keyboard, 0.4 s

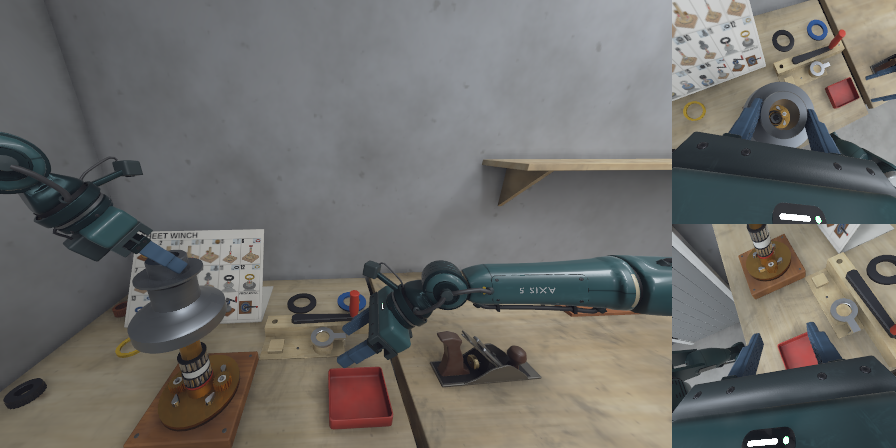R 22 352 323, -70 70 11, 16 0 99, 62. L -294 189 346, 31 82 49, 85 0 -53, 59. Base. Head -18 19. Camera 541, 0 33 94, 100 0 0

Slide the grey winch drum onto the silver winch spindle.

L> f54 x9
